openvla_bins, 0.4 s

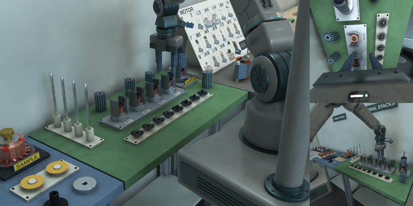R 41 -123 1440, 2 90 43, 81 24 -53, 50. Camera 1407, -1 -90 -43

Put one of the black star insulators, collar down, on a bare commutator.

116 174 69 127 115 121 115
